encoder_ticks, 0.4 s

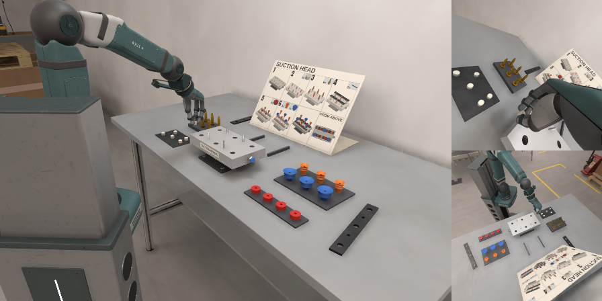R joints 32 -6 125 23 1, 445 -224 115, 1 0 -100, 84 -54 1, 7, tips 15 35 124, 24 56 126, 7 57 126. Torso joints 480. Base. Camera -639 -385 511, 90 4 -43, 4 -100 -1
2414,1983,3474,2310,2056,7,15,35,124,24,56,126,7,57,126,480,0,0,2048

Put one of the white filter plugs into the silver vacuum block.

2567,1915,3504,2353,2051,0,16,46,121,23,51,124,6,51,123,480,0,0,2048
